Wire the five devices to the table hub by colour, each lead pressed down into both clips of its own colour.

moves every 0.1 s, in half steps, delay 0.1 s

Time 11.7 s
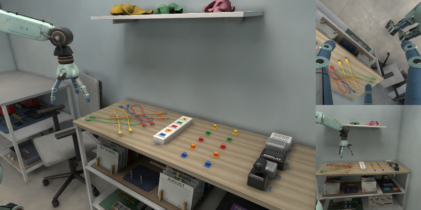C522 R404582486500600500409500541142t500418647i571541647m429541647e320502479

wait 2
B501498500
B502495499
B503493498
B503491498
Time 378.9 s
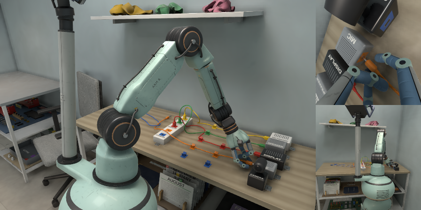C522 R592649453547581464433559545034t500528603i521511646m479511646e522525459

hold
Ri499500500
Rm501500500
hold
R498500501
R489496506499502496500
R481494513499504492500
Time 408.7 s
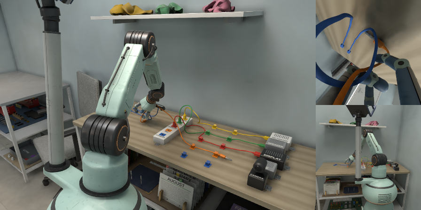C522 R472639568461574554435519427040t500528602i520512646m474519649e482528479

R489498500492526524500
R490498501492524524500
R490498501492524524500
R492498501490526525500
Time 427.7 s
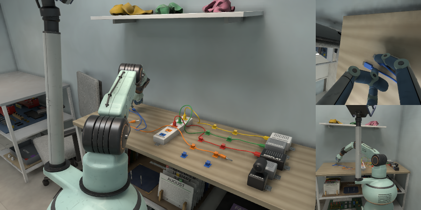C522 R453642618467576556538564434039t500528603i520512646m485527649e468564502

R500534500
R499534498
R500530500
R500520500
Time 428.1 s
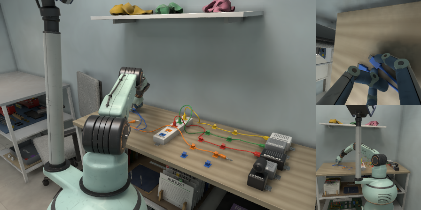C522 R453649618467576556538565434036t500528603i520512646m487523649e468569503

hold
R501512502
hold
Rm498514502
Rm487516500
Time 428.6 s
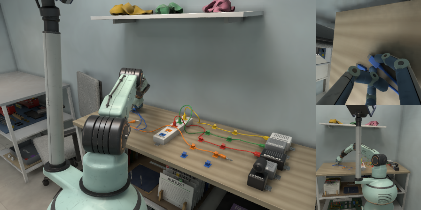C522 R453650618467576556538565434033t500528603i520512646m489518648e468570503

Rm490515499
Rm491513498
Rm487515500
Rm483518502
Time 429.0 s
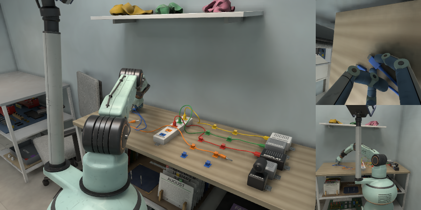C522 R453650618467576556538565434035t500528603i520512646m486521644e468570503

Rm479519503
Rm478518503
Rm479516503
Rm482514503
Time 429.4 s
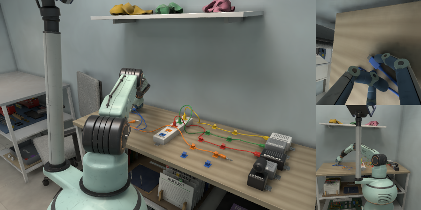C522 R453649619467576556538565434040t500528603i520512646m480524644e468570503

Rm486512503
Rm490510504
Rm494509504
Rm497507504
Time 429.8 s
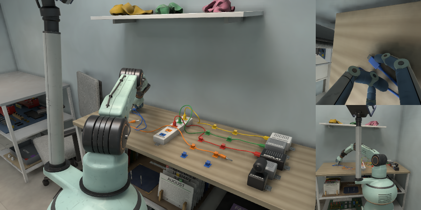C522 R453649618467576556538565434040t500528603i520512646m478524644e468570503

R496504499m498507504
R496494501m497508504
R499492503m494509504
R498496501m488509503
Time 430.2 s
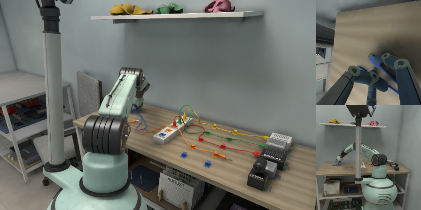C522 R453648618467576556538565434040t500528603i520512646m480526647e468569503

Rm485507502
Rm484505501
Rm487502499
Rm503483498
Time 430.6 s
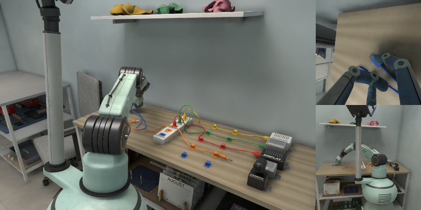C522 R453647618467576556538565434045t500528603i520512646m472528650e468568503

Rm509479497
Rm509483497
hold
hold
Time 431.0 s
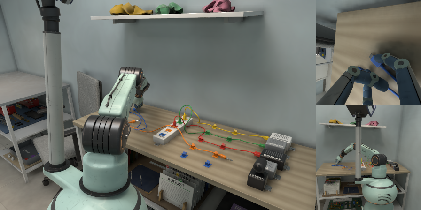C522 R453648618467576556538565434036t500528603i520512646m475510647e468568503

hold
hold
hold
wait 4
R500508500
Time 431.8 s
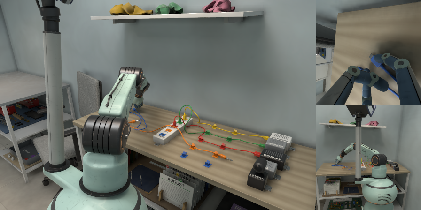C522 R453648618467576556538565434035t500528603i520512646m476508646e468568503

R500514500
R500514500
R500510500
R500506500i499500500
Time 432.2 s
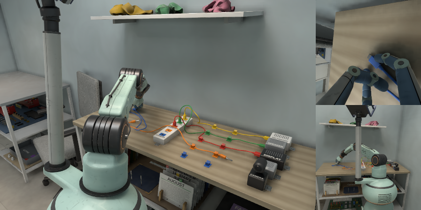C522 R453650618467576556538565434035t500528603i520511646m476508646e468570503

hold
hold
R504502501
R506504500
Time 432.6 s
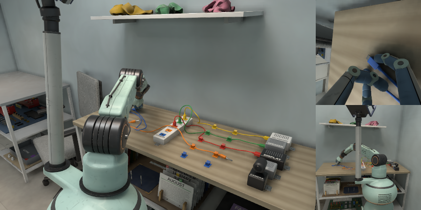C522 R453651618467576556538565434035t500528603i520511646m476508646e468570503

R508504499
R508506499i501501501
Ri503502501
Ri505505502
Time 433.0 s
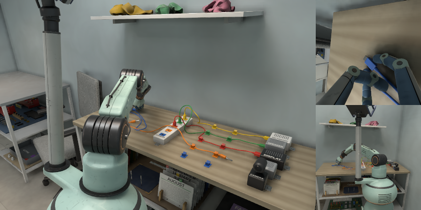C522 R454652618467576556538565434033t500528603i518509646m476508646e469571503

Ri507508503
Ri509510504
Ri504506503m510497500
Ri493498502m516495498
Ri486494498m517495497
Ri485494498m515495496
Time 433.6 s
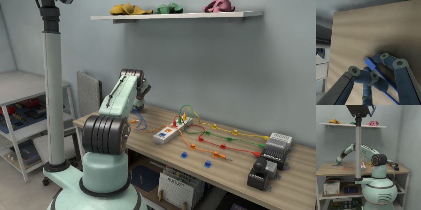C522 R455651618467576556538565434028t500528603i518509647m484506646e469571503

Ri482494494m519495493
Rm520497492
Ri483497493m519499492
Ri482498493
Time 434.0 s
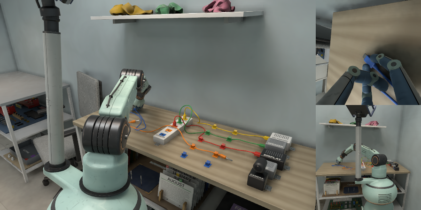C522 R455652618467576556538565434021t500528603i515504649m489501646e469571503

Rm517501493
Ri482497492m516501493
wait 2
R499488503
R499474503
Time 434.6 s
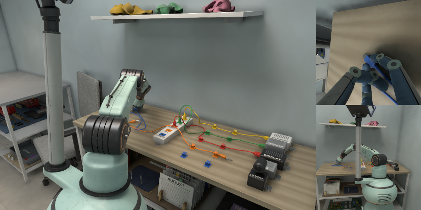C522 R454652618467576556538565434021t500528603i515504649m489501646e469571503

R500466500
R500468500
R500478500
hold
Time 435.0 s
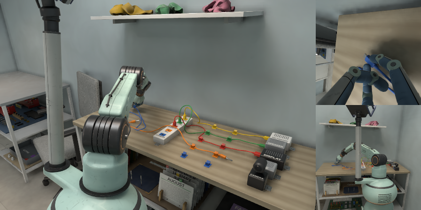C522 R454645618467576556538565434020t500528603i513504648m489503647e469567503

hold
hold
Ri490498496m509498496
Rt500500499i483494490m516494489
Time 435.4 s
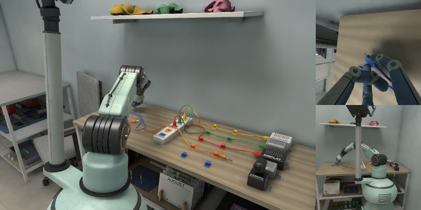C522 R454644618467576556538565434020t500528603i513504648m489503647e469566502

hold
Ri484496491m516496490
Ri485499492m517499491
Rt500500501
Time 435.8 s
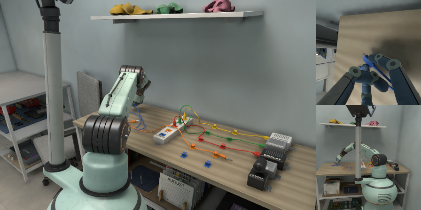C522 R454644618467576556538565434020t500528602i513500646m488500646e469566502

Ri485499493
hold
hold
R515508499
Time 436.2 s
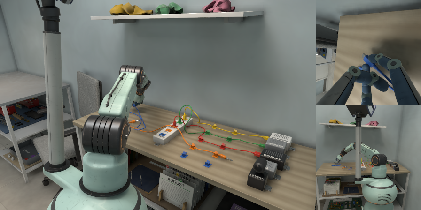C522 R454644618467576556538565434020t500528603i513501646m488500646e469566502

R527516499
R527522499
R518524498
R508524499
